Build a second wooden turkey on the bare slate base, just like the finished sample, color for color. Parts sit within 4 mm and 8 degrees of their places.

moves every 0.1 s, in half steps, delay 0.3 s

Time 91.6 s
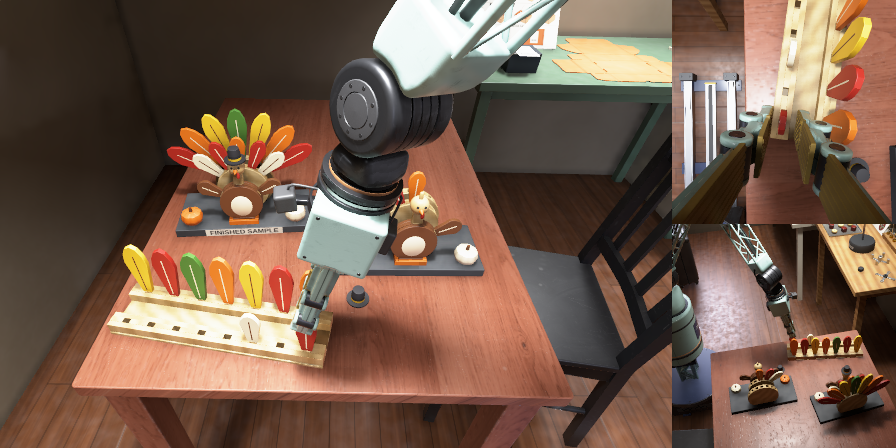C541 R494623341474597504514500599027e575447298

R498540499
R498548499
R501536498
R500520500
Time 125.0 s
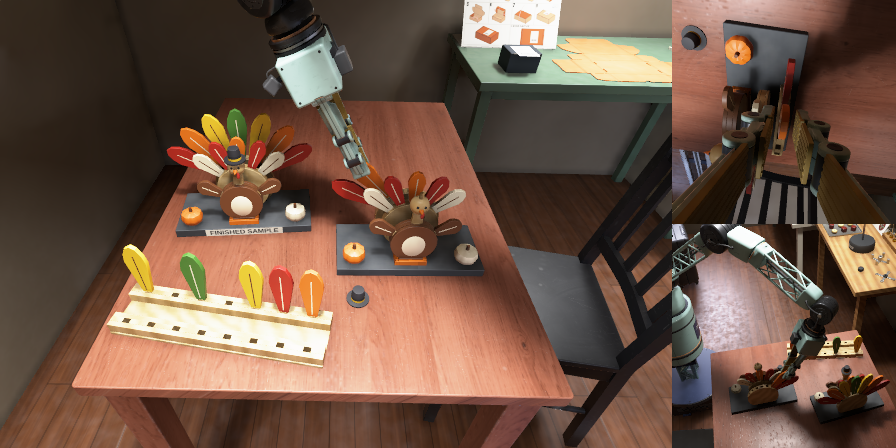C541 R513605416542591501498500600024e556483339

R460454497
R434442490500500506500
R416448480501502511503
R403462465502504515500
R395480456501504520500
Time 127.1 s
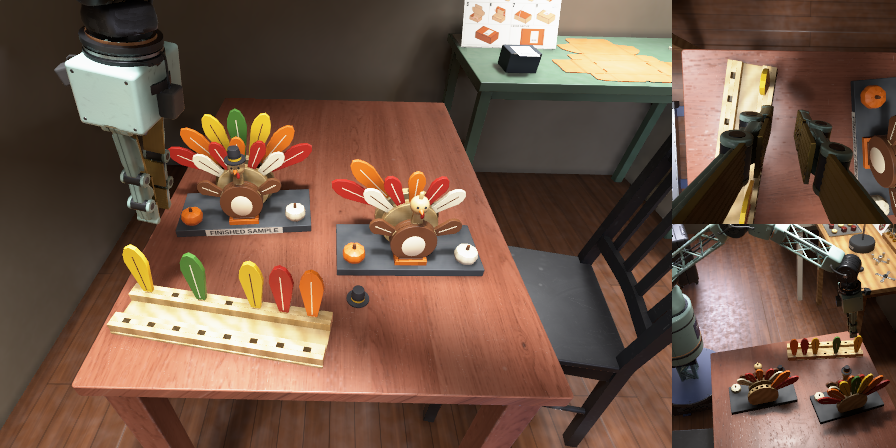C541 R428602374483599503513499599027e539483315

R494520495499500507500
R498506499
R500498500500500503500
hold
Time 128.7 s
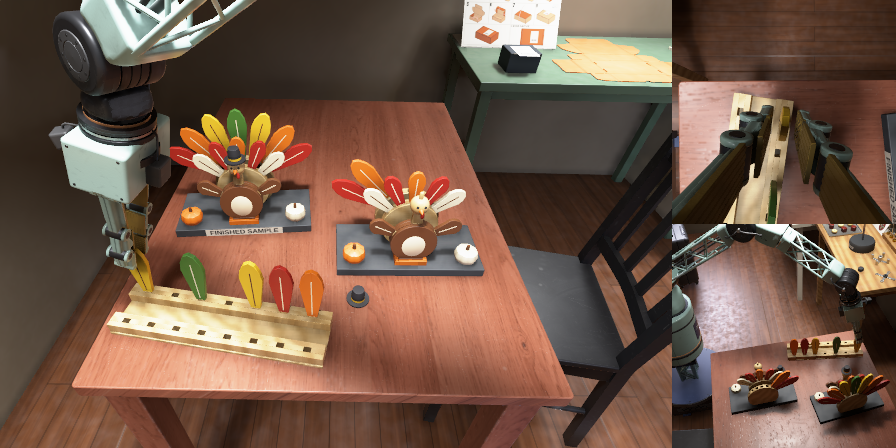C541 R418621369474597504514500599027e533489314

hold
hold
R500496500
R500472500
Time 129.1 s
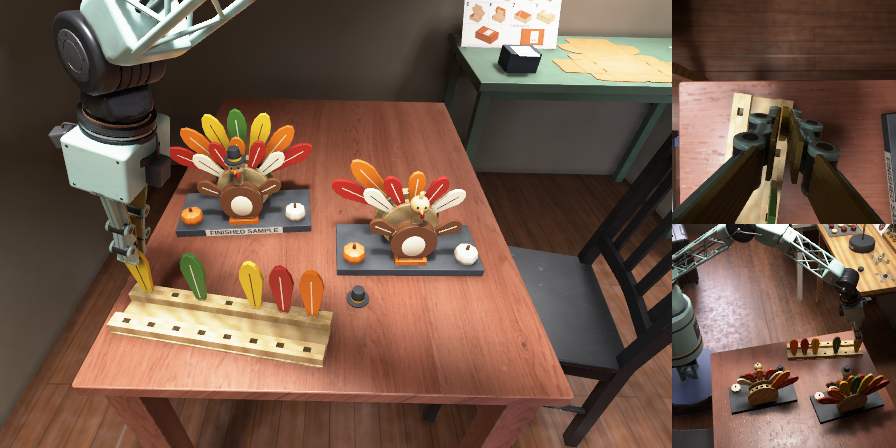C541 R418621369474597503514500599008e533489314

R503442500
R517416502500500497500
R534410503501498496500
R556410509500496494500
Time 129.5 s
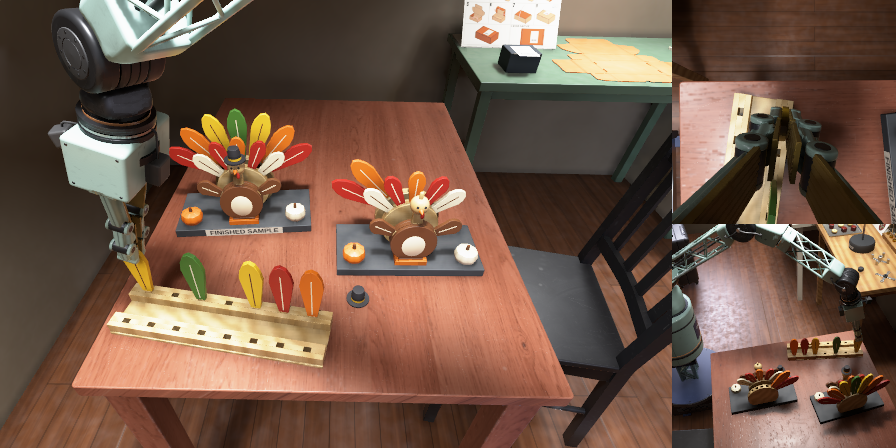C541 R418619369474597503514500599007e533488314

R575416515498496493500
R588426521496498489500
R592428525498496487500
R594434529498496487500
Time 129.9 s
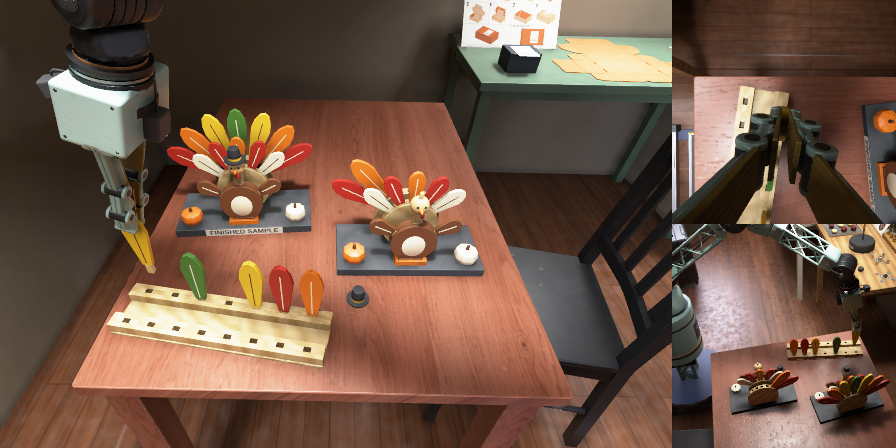C541 R424601369475597504513499599007e541478311

R597438535498496487500
R599444536499496486500
R598448540498496485500
R598450543498496485500
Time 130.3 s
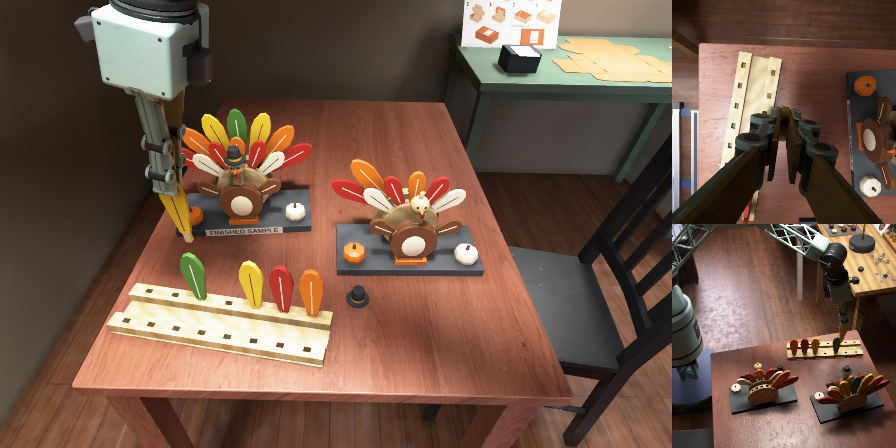C541 R442586374480598503510499599007e554466311

R600456550498494485500
R601458551499494486500
R600464556499496486500
R599472557499496486500
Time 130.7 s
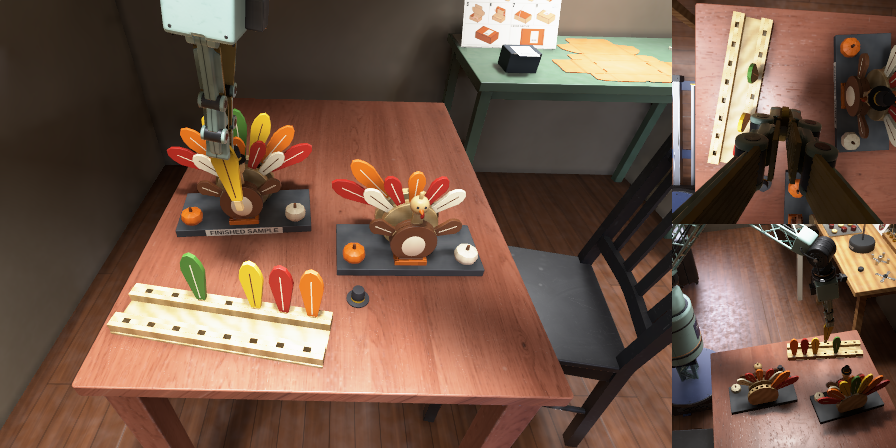C541 R462575382487599502508499600007e565459313

R600478561499496486500
R602488563499496486500
R601498564501496487500
R598516564501496487500
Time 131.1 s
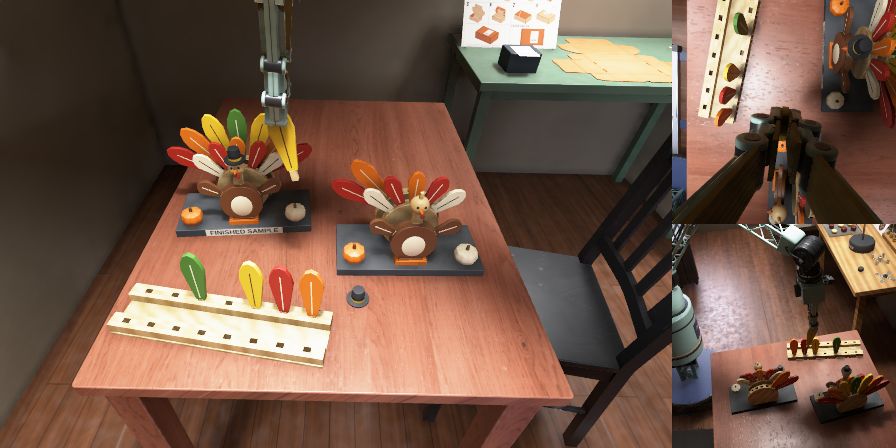C541 R483567393494600501504500600007e574455316

R595532562501496487500
R589556554501496487500
R579572543502496489500
R561580530502498491500
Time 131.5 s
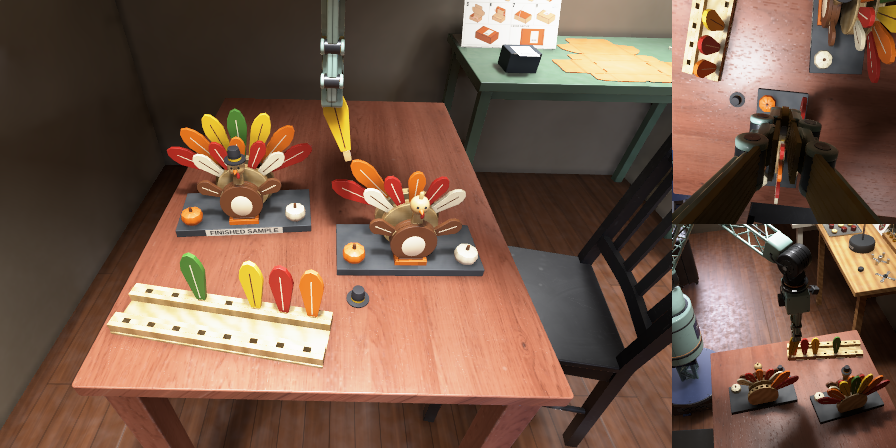C541 R503566406500600500500500600007e582454322

R545574518501498493500
R529558509502498494500
R519544503
R510524501
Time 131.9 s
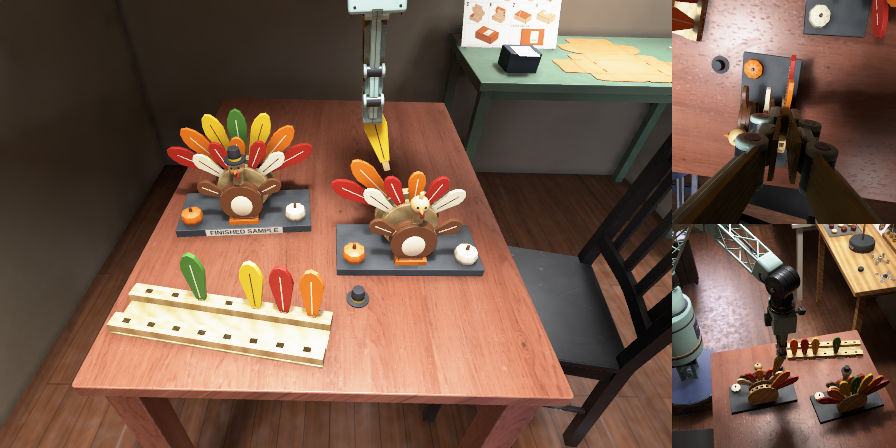C541 R519579415506600499498501600007e585456329

hold
hold
R500500500
R500502500
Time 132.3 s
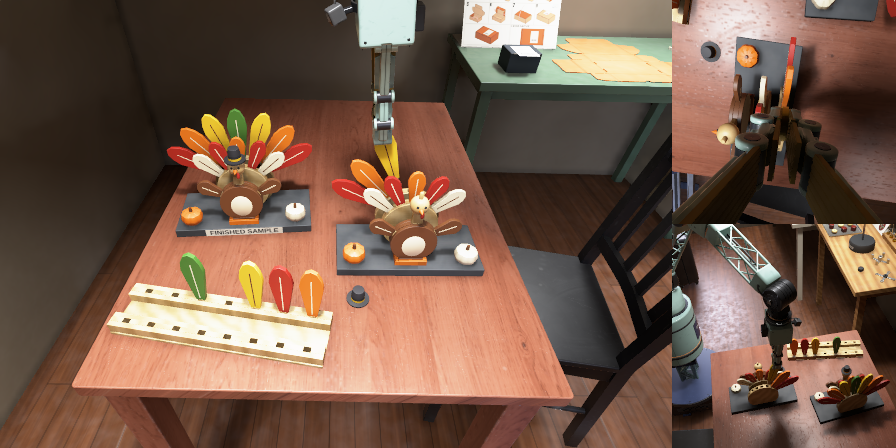C541 R524589416508600500497500600007e584458331

R503510500
R507518501
R506520500
R503518500
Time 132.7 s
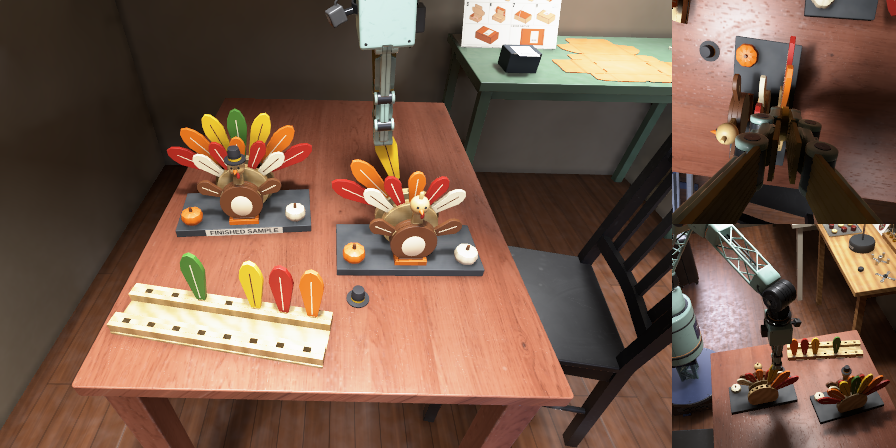C541 R524589416509600500497500600007e584458331

R503516500
R507518501
R508522499
R508522499
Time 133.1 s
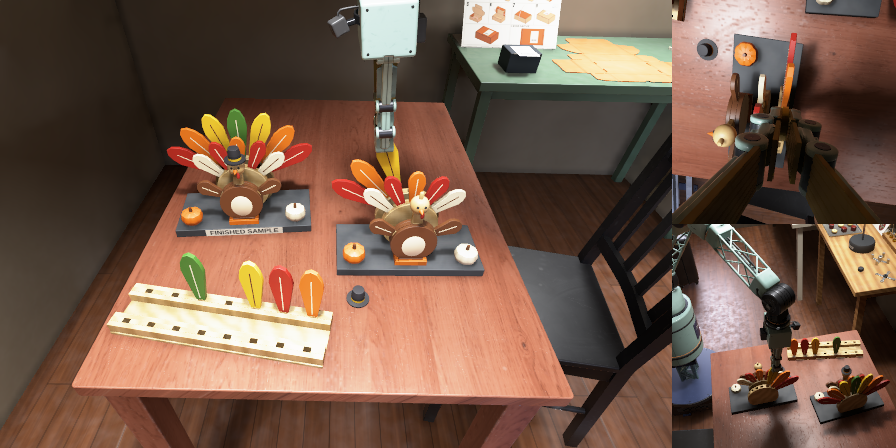C541 R525593416509600500497500600007e584458332

R506516500
hold
hold
R500504500498500499517
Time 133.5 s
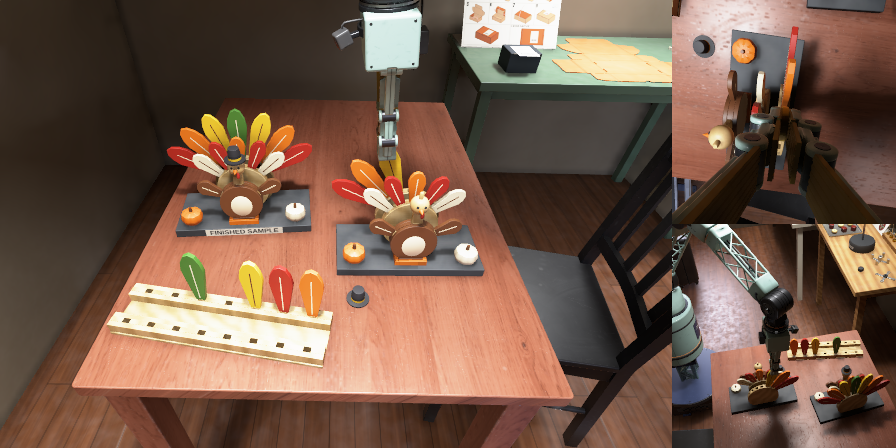C541 R527597416508600500497500600007e584459333

hold
hold
hold
hold
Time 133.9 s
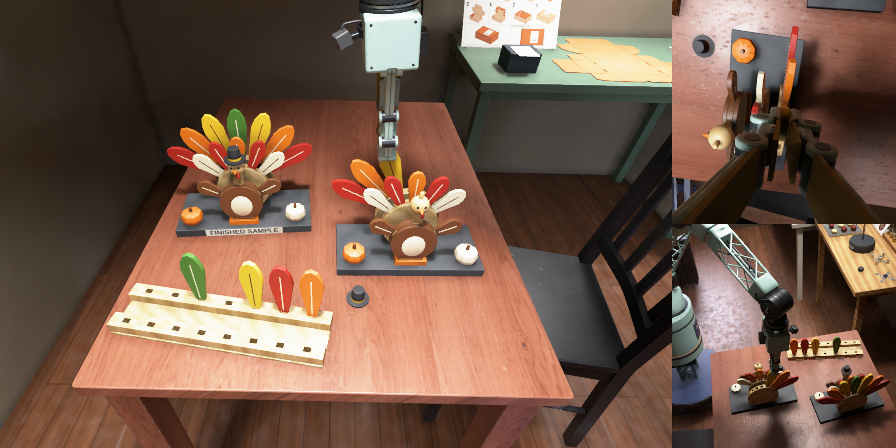C541 R526597416509600500497500600007e584459333

hold
R494484500
R484458500
R467444489500500503500
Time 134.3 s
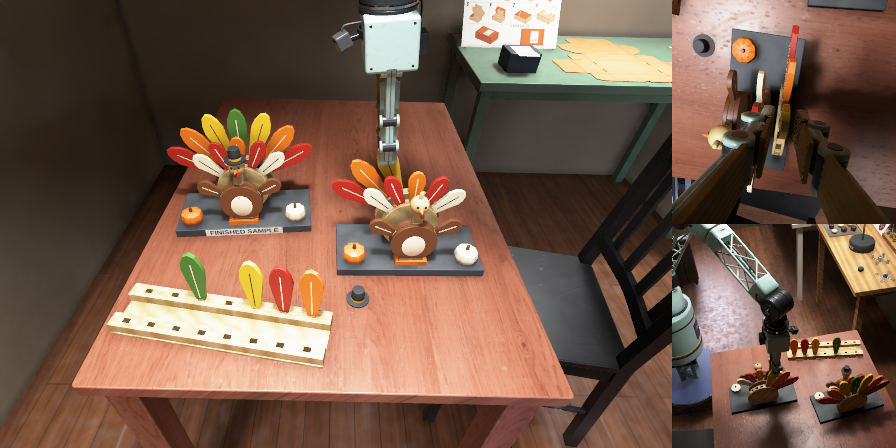C541 R527598416509600500497500600024e584460333

R442452475502502504500
R424476460500504506503
R410496448499504507500
R407510442499504510500
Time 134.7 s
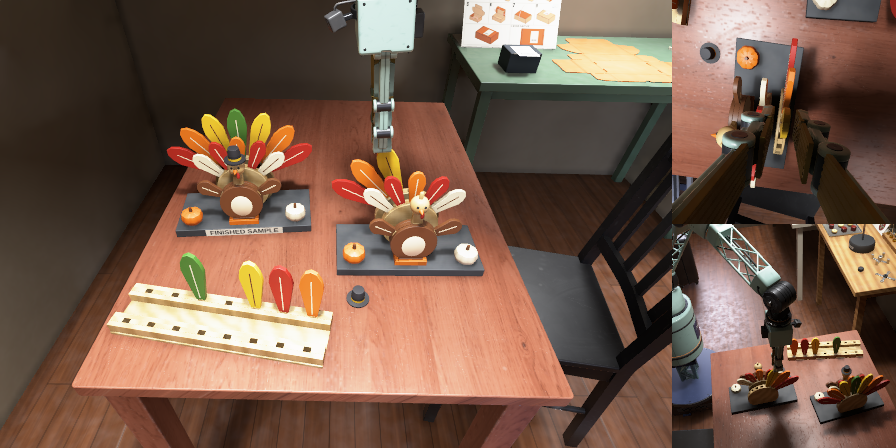C541 R522589415508600500497500600024e584458331

R404516440499506513500
R407518440500506516500
R407520439500506516500
R408520438500506516500
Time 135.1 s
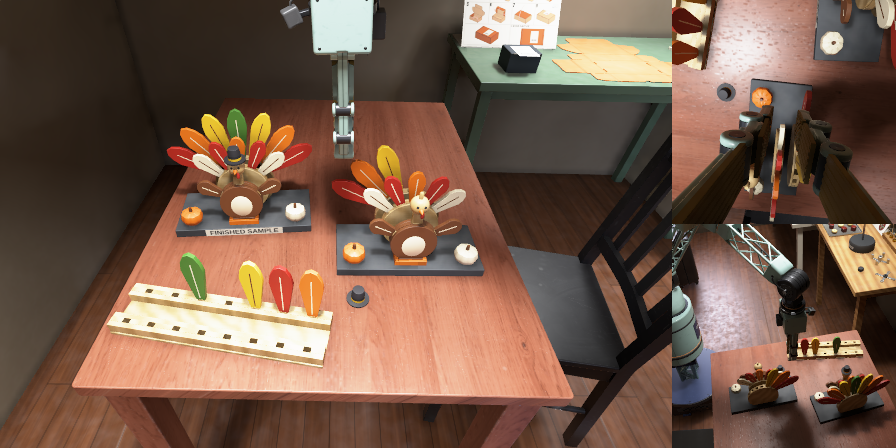C541 R504588404503600501501499600027e578458326

R407524440501506517500
R408524441500506518500
R407524440500506518500
R408528441500506516500
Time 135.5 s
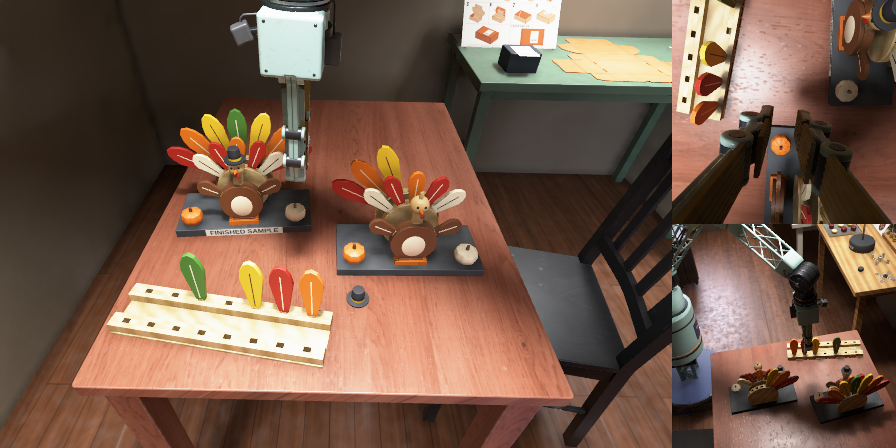C541 R484592392495600501505499600027e571459320

R410530439500506516500
R410534442500506516500
R413534442500504516500
R421536447501504514500
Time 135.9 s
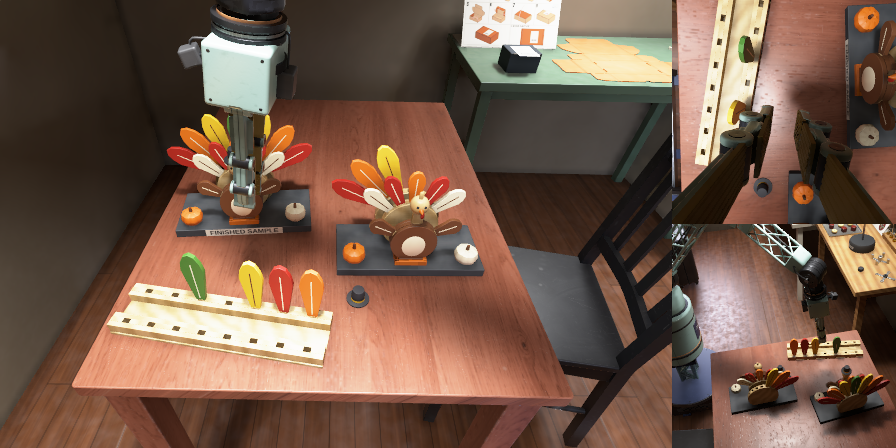C541 R465597379485599503510499599027e564461315

R435538456501504511500
R455538469499502510500
R476538485
R491526495
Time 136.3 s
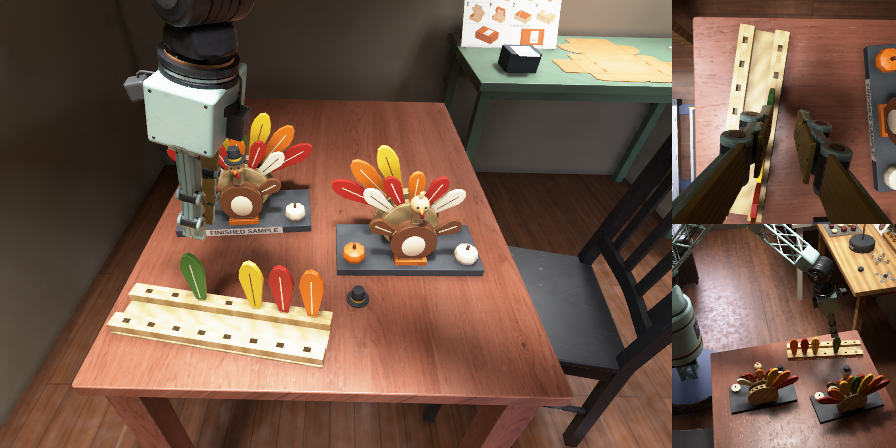C541 R448604368478597504514499599027e555465310

R497514500
R500504500
hold
hold
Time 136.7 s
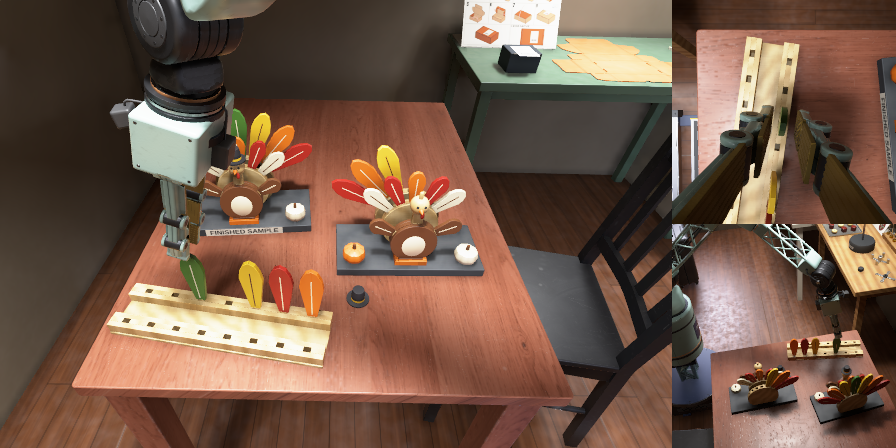C541 R443611365475597504514500599027e551468309

hold
R502524501
R502546501
R500554500
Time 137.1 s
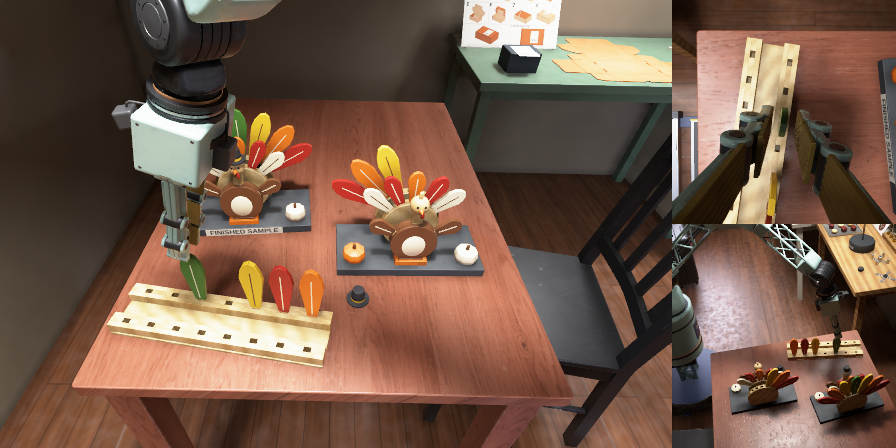C541 R443611365475597504514500599027e551468310

R500538500
R500518500
hold
R500500500
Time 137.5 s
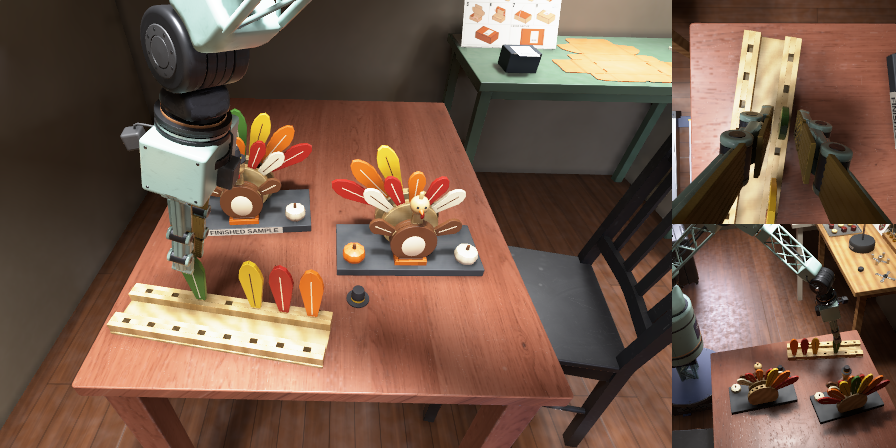C541 R443619365475597503514500599027e549471311

R500500500500500500473
hold
hold
hold
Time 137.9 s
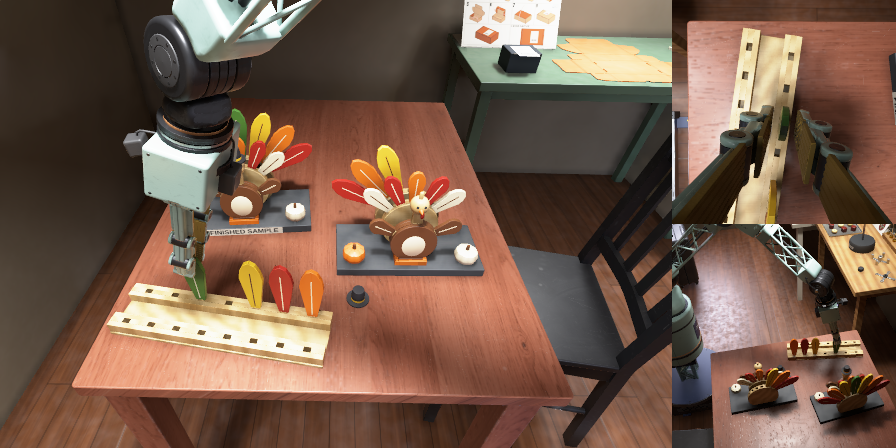C541 R443621365474597504514500599027e548472312

hold
hold
R500496500
R500472500
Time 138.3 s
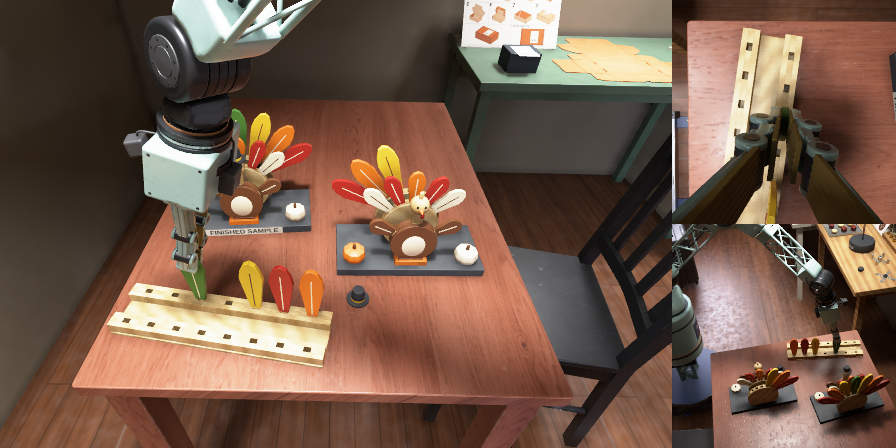C541 R443621365475597503514500599007e548472312

R504444501
R522424511
R541422523
R563424534500498500500
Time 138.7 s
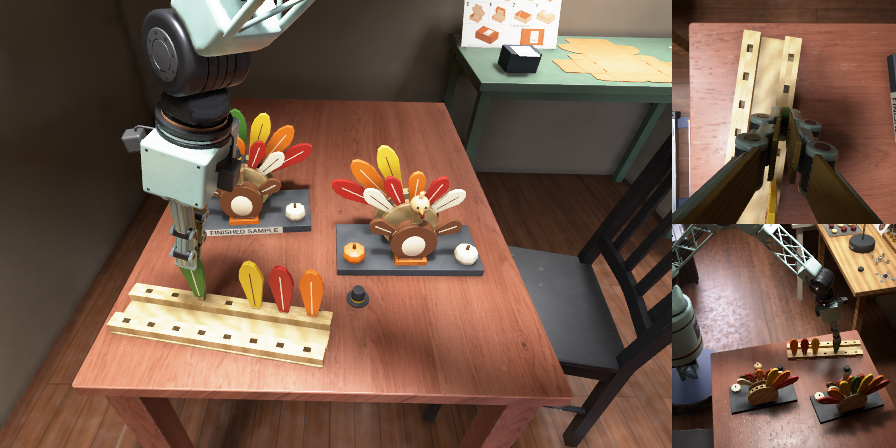C541 R443618365474597504514500599007e549471311

R576428538498496499500
R582432543498496499500
R584436544497496497500
R588438545498496496500
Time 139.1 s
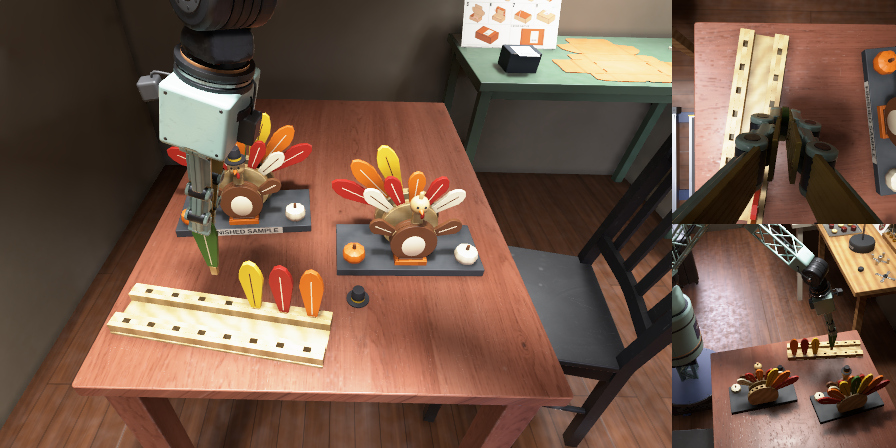C541 R453602370473596504513499599007e559462310

R590440547500496497500
R587442547500496497500
R588444545500496497500
R590446547498494496500
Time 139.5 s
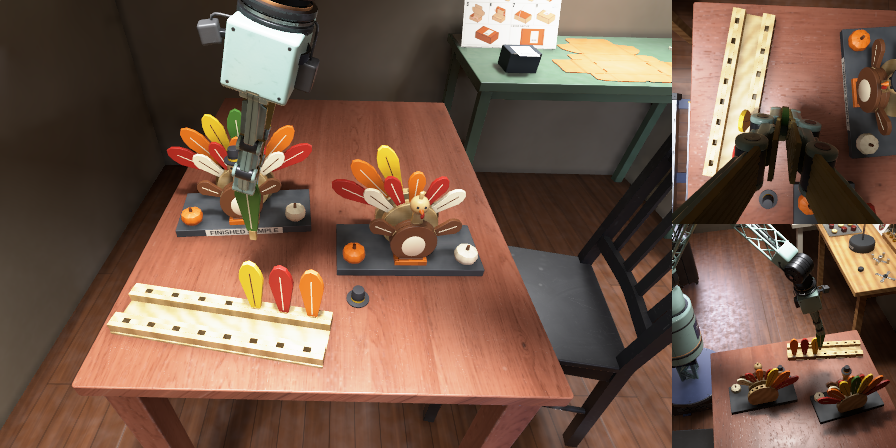C541 R471588379473596503510500599007e573453311

R593448549498494496500
R593450549
R593454549500496497500
R595458549501494496500
